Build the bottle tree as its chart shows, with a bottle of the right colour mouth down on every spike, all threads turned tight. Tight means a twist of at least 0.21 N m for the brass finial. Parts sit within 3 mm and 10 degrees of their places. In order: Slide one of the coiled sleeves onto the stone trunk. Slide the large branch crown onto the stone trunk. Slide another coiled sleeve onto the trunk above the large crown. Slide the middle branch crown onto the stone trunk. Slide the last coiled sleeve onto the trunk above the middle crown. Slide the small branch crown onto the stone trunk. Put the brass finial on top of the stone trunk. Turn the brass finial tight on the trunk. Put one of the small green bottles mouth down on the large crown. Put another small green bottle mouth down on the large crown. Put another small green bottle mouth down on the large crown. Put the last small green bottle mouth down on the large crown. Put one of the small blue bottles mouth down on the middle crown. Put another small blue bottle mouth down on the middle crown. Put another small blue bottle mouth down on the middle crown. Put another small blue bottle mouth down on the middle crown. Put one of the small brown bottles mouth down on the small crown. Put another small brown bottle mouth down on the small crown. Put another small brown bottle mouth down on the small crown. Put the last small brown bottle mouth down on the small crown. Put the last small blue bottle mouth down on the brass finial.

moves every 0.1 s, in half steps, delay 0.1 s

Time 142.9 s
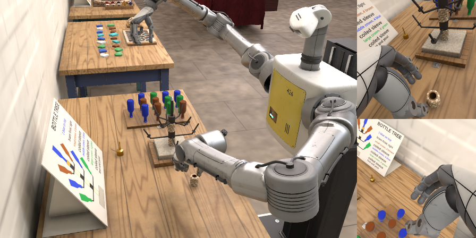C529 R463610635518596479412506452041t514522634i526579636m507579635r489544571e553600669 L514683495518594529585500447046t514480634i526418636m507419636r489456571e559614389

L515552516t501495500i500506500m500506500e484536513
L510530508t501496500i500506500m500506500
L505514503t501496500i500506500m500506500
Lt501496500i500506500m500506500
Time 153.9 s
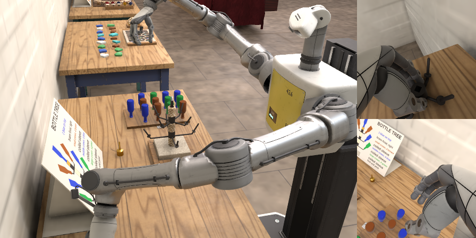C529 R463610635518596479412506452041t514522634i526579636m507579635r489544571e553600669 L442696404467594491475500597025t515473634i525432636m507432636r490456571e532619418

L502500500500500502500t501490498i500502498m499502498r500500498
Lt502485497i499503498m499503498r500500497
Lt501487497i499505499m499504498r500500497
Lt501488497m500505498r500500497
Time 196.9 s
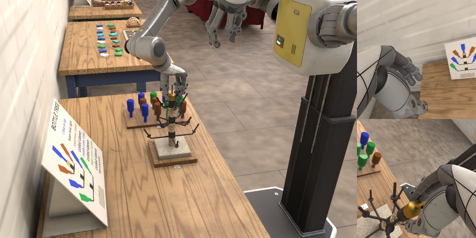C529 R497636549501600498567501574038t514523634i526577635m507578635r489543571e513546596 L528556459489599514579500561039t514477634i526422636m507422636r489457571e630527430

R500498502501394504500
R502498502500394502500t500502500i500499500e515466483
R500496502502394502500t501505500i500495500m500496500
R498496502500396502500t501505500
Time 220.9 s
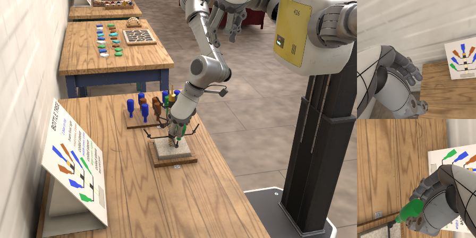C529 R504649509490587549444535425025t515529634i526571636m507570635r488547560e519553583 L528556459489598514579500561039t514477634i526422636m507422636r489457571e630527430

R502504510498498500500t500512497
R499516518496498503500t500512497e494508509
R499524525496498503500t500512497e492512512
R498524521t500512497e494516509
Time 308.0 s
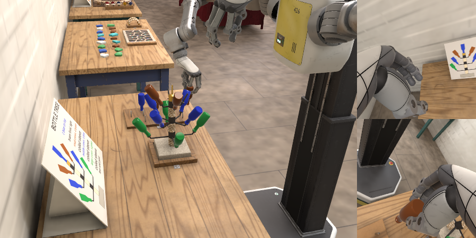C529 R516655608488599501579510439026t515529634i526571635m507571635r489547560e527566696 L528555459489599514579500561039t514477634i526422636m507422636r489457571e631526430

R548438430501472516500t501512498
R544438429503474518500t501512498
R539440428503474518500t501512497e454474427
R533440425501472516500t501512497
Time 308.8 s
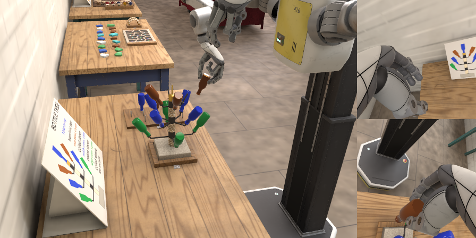C529 R529630577464593495590534474026t515529634i526571635m507571635r489547560e510555667 L528556459490599514579500561039t514477634i526422636m507422636r489457571e631525430

R482440424503472516500t501512497
R470444428501474518500t501512497m499494498
R472458446501480514500t501512497
R488480478t501512497
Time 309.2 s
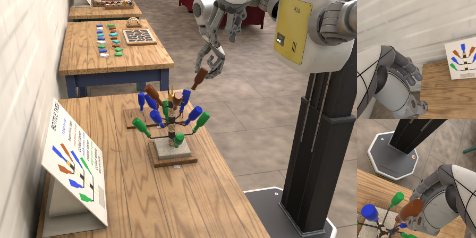C529 R524616558453587488588547496026t515529634i526571635m507571635r489547560e506546647 L528556459489599514579500561039t514477634i526422636m507422636r489457571e631525430

R500494498498498502500t501512497
Rt501512497
Rt501512497
Rt501512497
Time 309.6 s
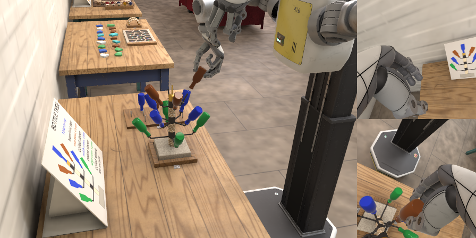C529 R523614556452587486588548497026t515529634i526571635m506570635r489547560e506545643 L528555459489599514579500561039t514477634i526422636m507422636r489457571e631525430

R500502502t500512497
R492512501502500498500t500512497
R484524501501500496500t500512497e498514500
R482528501499500496500t500512497
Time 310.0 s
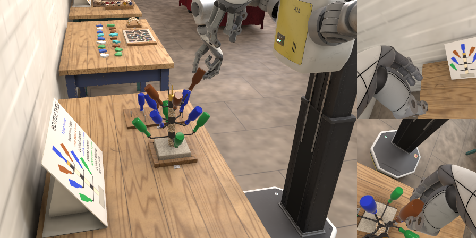C529 R522616556453587487588547498026t515529634i526571635m506570635r489547560e506546643 L528556459489598514579500561039t514477634i526422636m507422636r489457571e631525430

R484524501t500512497
R484528499t500512497
R483534497t500512497
R485530497t500512497
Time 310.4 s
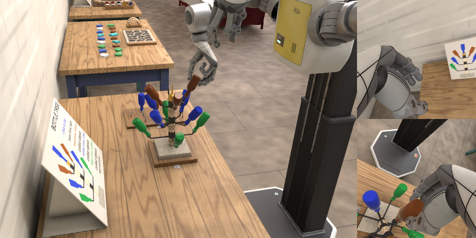C529 R517623555454588487589546498026t515529634i526571635m506570635r489547560e505550643 L528556459489598514579500561039t514477634i526422636m507422636r489457571e630526430

R490522500t500512497
R496510501t500512497
R500502502t500512497
Rt500512497
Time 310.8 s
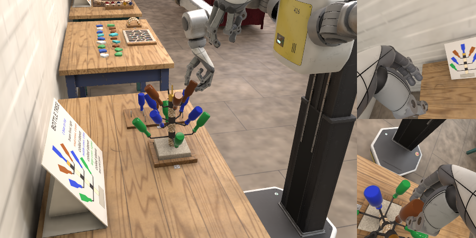C529 R515627554454588487589546498026t515529634i526571635m506570635r489547560e505553642 L528556459489598514579500561039t514477634i526422636m507422636r489457571e631526430

Rt500512497
Rt500509498i500496499m500496499
Rt500503500i500499500m500499500
R503498504t500499500i500501500m500501500
hold
R503496504t500499500i500501500m500501500
R507486505i500501500
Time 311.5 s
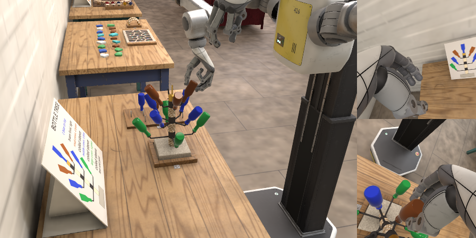C529 R515627554454588487589546498029t515527634i526572636m506572636r489547560e505553643 L528556459489598514579500561039t514477634i526422636m507422636r489457571e630526430

R514474508t500499500m500501500
R524452520499502496500t499496500i500504500m500505500
R525438536500506492500t499494500i500507500m500508500r500498505
R499468561500512490500e513478561
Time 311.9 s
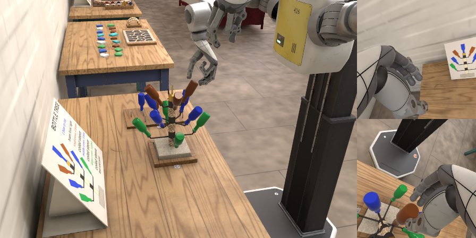C529 R519620557456589487590544496035t514524634i526575636m506575636r489547560e505550645 L528556459489598514579500561039t514477634i526422636m507422636r489457571e631526430

R468512581501516486500r500499506
R449536587501518484500r500499506
R444544584501518484500r500499505
R446548579501518484500r500499504
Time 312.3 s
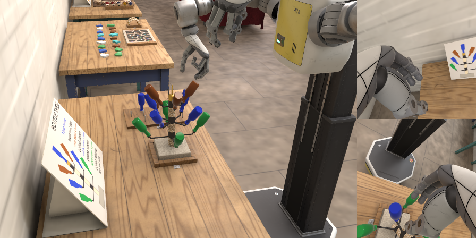C529 R512623574464593492593535486043t514521634i526580636m506581636r489545568e509550661 L528555459489598514579500561039t514477634i526422636m507422636r489457571e630526430

R447550575499518486500r500499502e521526557
R447550575499518486500
R447548577501516486500
R446550579501516486500
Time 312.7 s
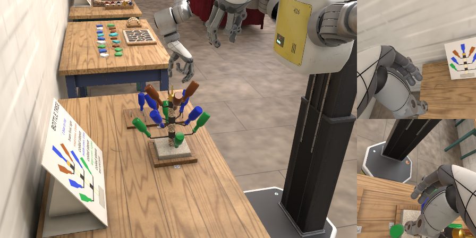C529 R501633589474596495594524474043t514521634i526580636m506581636r489544571e513556675 L528556459489598514579500561039t514477634i526422636m507422636r489457571e631526430

R445550577502518487500
R447552577502518487500e509526517
R449552577501516486500
R451556574501516486500
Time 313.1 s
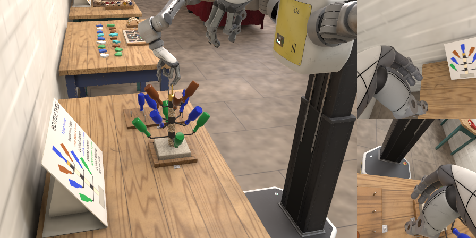C529 R488646608486599499591512461043t514521634i526580636m506581636r489543571e517563681 L528555459489598514579500561039t514477634i526422636m507422636r489457571e631526430

R452562572499518486500
R456566569500518488500
R461564562502516487500e491544475
R479540539
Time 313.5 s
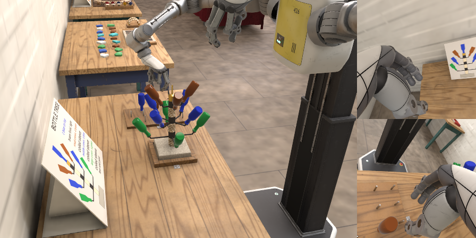C529 R478660623498600499586501449043t514521634i526580636m506581636r489543571e518572682 L528555459489599514579500561039t514477634i526422636m507422636r489457571e631526430

R494512511502502500500
hold
hold
hold
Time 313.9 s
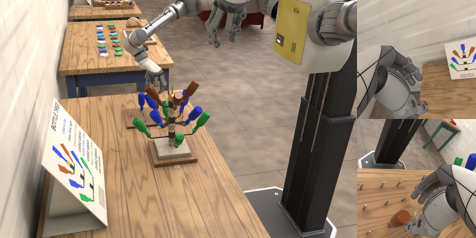C529 R476664627500600500585500447043t514521634i526580636m506581636r489543571e517576680 L528555459489599514579500561039t514477634i526422636m507422636r489457571e631525430

hold
R500500500
hold
hold
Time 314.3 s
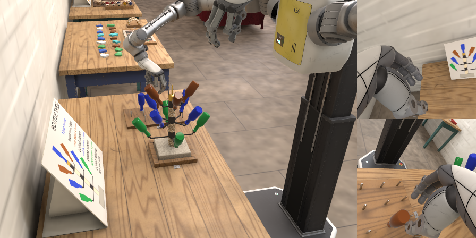C529 R475664626500600500585500447043t514521634i526580636m506581636r489543571e517576679 L528556459489599514579500561039t514477634i526422636m507422636r489457571e631525430

hold
R502540500
R502580500t500503500i500498500m500497500
R502576500t501506500i500494500m500494500
R502546500
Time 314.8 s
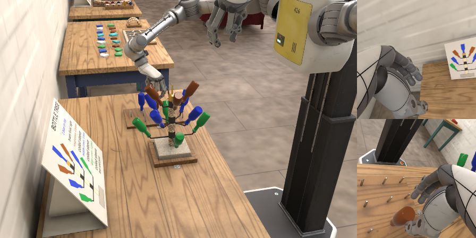C529 R475673626500600500585500447042t514521634i526580636m506580636r489543571e516582676 L528555459489598514579500561039t514477634i526422636m507422636r489457571e631525430

R502520500t501505500i500494500m500494500
R504504501t501505500i500494500m500494500
Rt501505500i500494500m500494500
R502498502t500500499i500499500m500494500
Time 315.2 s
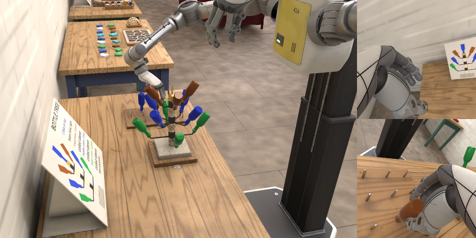C529 R475679626500600500585500447028t515527634i526572636m506572636r489543571e516586674 L528556459489599514579500561039t514477634i526422636m507422636r489457571e631525430

Rt500504499i499497499m500498499
Rt501509498i499496499m500498498r500500498
Rt501511498i499496499m500498498r500500497
Rt501510498r500500497
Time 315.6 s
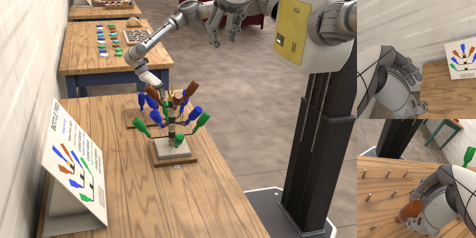C529 R475679626500600500585500447026t515527634i526571636m506570636r489543571e516586674 L528556459489599514579500561039t514477634i526422636m507422636r489457571e631525430

Rt501509498i499495499m500496499r500500497
Rt501509498r500500497
Rt501509498r500500497
R502498502t501510498i499494498m500495498r500500497
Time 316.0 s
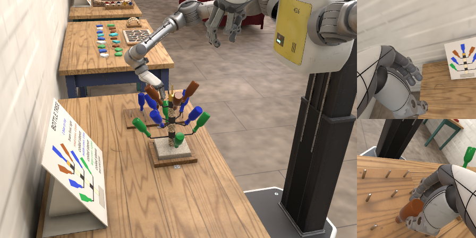C529 R475679626500600500585500447026t515529634i526571636m506570636r489543567e516586675 L528555459489599514579500561039t514477634i526422636m507422636r489457571e631525430

Rt501510498r500501497
Rt501510498r500501497
Rt501511498
Rt501511498r500501498
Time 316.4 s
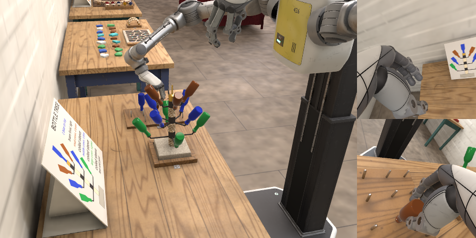C529 R475679626500600500585500447025t515528634i526571635m507570635r489544563e516586675 L528556459489599514579500561039t514477634i526422636m507422636r489457571e631525430

R502478502t501511498e496484501
R502444502t501511497r500501499e496462511
R505420493496500499500t501512497m500495498r500502499e502456520
R508412478489500498500t501512497i499493498e499460514
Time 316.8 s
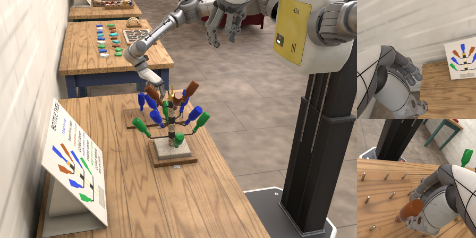C529 R475674626500600500585500447025t515529634i526571635m507570635r489545561e516581677 L528556459490599514579500561039t514477634i526422636m507422636r489457571e631526430

R514414465485498497500t500512497
R515418450483498495500t500512497
R516422442480498493500t500512497
R517424438479498494500t500512497e492480491
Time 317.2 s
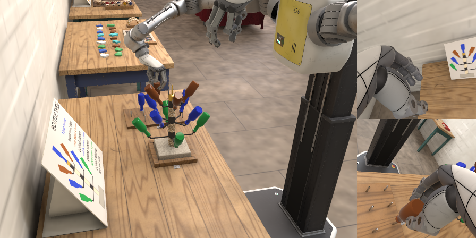C529 R478655618501600490585494448025t515529634i526571635m507570635r489547560e517573681 L528555459489598514579500561039t514477634i526422636m507422636r489457571e631526430

R519424437479498494500t500512497
R519424437480498493500t500512497i499494499
R519426437480498493500t500512497
R519426437478500494500t500512497e491488485
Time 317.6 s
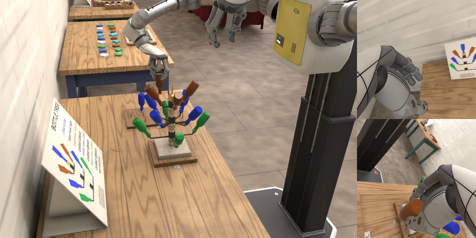C529 R482638603506597476586483451025t515529634i526571635m507570635r489547560e516568680 L528556459490599514579500561039t514477634i526422636m507422636r489457571e631526430

R518426435478498494500t500512497e491490483
R520430435478498494500t500512497e488490478
R521436429478498494500t500512497
R522446423479500496500t500512497
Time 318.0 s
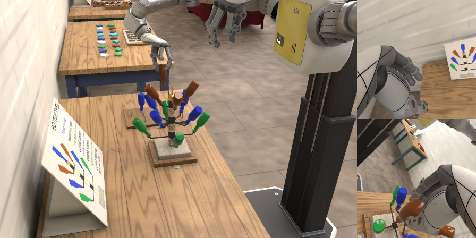C529 R486622588510592462585472456025t515529634i526571636m507570635r489547560e515565677 L528556459489599514579500561039t514477634i526422636m507422636r489457571e631526430

R517462438485500497500t500512497
R509484472491500498500t500512497
Rt500512497
Rt500512497
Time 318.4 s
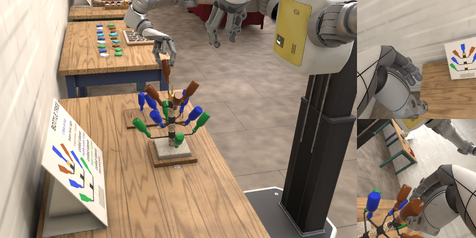C529 R489614575513587452585465460025t515529634i526571636m507570635r489547560e513566673 L528556459489598514579500561039t514477634i526422636m507422636r489457571e630526430

Rt500512497
Rt500512497
Rt500512497
Rt500512497
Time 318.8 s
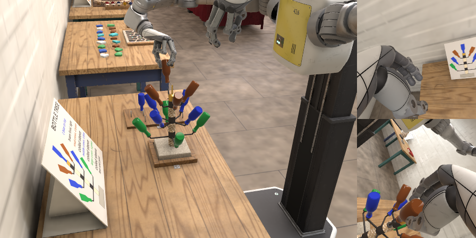C529 R489614575513587452584465460025t515529634i526571636m507570635r489547560e513566673 L528556459489599514579500561039t514477634i526422636m507422636r489457571e631526430

R503500504t500512497
Rt500512497
Rt500512497
Rt500512497
R502500500t499512497
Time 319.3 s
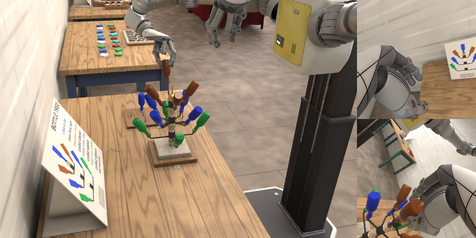C529 R489614576513587452584465460025t515529634i526571636m507570635r489547560e513566674 L528556459489599514579500561039t514477634i526422636m507422636r489457571e631526430

R503512493502498498500t499512497
R501526486501496494500t499512497
R501528484t499512497
R503526485500498498500t499512497e491510475
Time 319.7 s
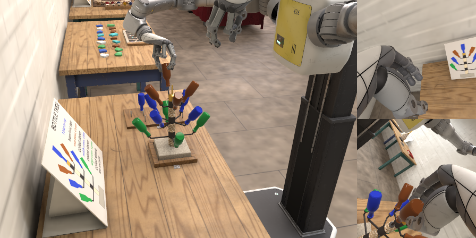C529 R489617574516586452584463461025t515529634i526571636m507570635r489547560e512569671 L528555459489599514579500561039t514477634i526422636m507422636r489457571e631526430

R508528486t499512497e494510481
R509532484t499512497
R508530486t499512497
R506520489t499512497
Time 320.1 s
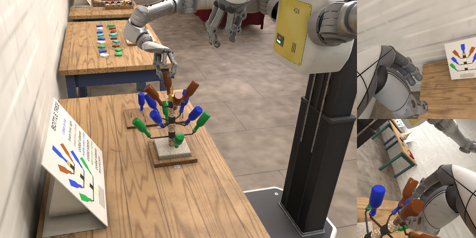C529 R490625569517586452584462462025t515529634i526571636m507570635r489547560e510572667 L528556459489598514579500561039t514477634i526422636m507422636r489457571e631526430

R503510495t499512497
R502502500t499512497
Rt499512497m500495499
Rt499512497
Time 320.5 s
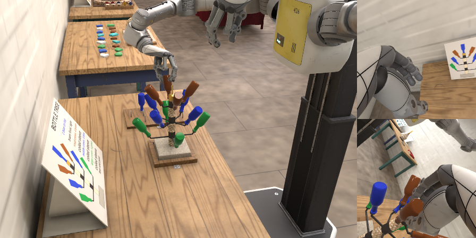C529 R491627568517586452584462462025t515529634i526571636m507570635r489547560e510574665 L528556459489598514579500561039t514477634i526422636m507422636r489457571e631526430

Rt499509498i500495499m500496499
Rt500503499i500498499m500499499
R501498504t500499500i499500500m500500499
Ri499501500m500501500
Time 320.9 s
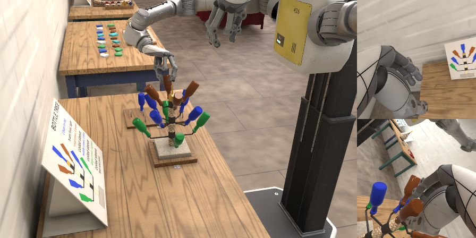C529 R491627568517586452584462462026t515529634i526571636m507570636r489547560e510574665 L528556459489598514579500561039t514477634i526422636m507422636r489457571e631526430

R503496504i500501500m500501500
R501488508t500499500i500501500m500501500
R497476517i500502500m500501500
R489458537504502501500t499495500i500505500m500505500r500499501
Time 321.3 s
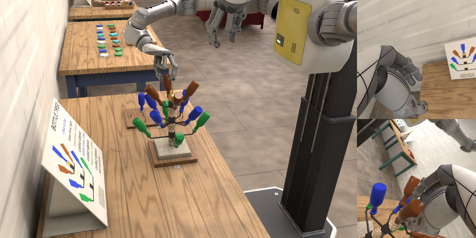C529 R490626569517586452584462461029t515527634i526573636m507572635r489547560e510574666 L528556459489598514579500561039t514477634i526422636m507422636r489457571e631526430

R480450557508504500500t499493500i500508500m500509500r500498505e507462525
R472478577513508502500t499495500r500497507e509470529
R463516586515510503500r500497507e511484528
R461540587517510503500r500499506
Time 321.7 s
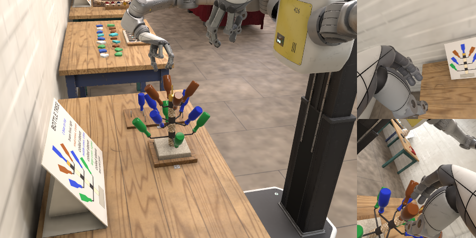C529 R484620583514590458583466455043t514521634i526581636m507580635r489544566e512567672 L528556459489598514579500561039t514477634i526422636m507422636r489457571e631525430

R463548582519510503500
R464554580521510504500
R466558578519510505500r500500501e503506504
R467562575519510505500
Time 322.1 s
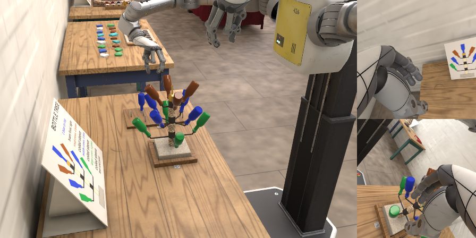C529 R475632601509595470580475445044t514520634i526581636m507581635r489544570e515568678 L528556459489599514579500561039t514477634i526422636m507422636r489457571e631526430

R467562573519510505500
R469564571519512505500
R469566571519512505500
R469566571519510505500e493522483
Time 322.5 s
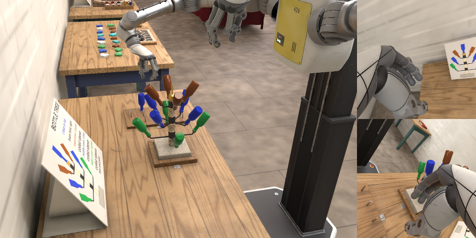C529 R467646618504598482575485435044t514520634i526581636m507581635r489544571e516571678 L528556459489599514579500561039t514477634i526422636m507422636r489457571e631525430

R469566571521510504500e492524477
R467562571521510504500e493530473
R470558567517510505500e490530469
R481536542511506504500
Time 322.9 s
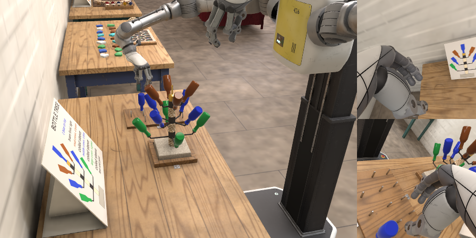C529 R459661634502600496570496428044t514520634i526581636m507581635r489544571e515577675 L528556459489599514579500561039t514477634i526422636m507422636r489457571e631526430

hold
hold
hold
hold
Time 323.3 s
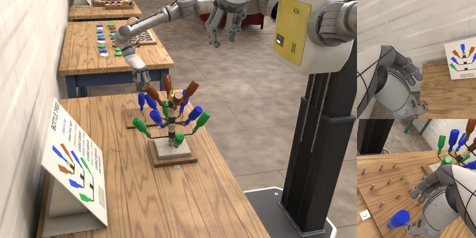C529 R458664638500600500568499427044t514520634i526581636m507581635r489544571e514579673 L528555459489599514579500561039t514477634i526422636m507422636r489457571e631526430

hold
hold
R502498500
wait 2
R502540500
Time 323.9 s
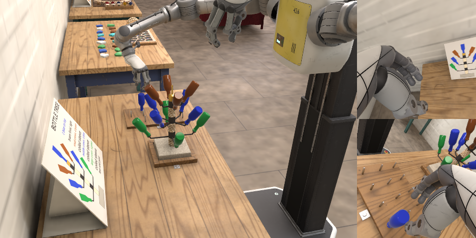C529 R457664637500600500569500427044t514520634i526581636m507581635r489544571e514579673 L528556459489599514579500561039t514477634i526422636m507422636r489457571e631526430

R502578500t500502500i500497500m500498500
R504576497t501506500i500493500m500495500
R502548500m500495500
R504522501t501505500i500493500m500495500
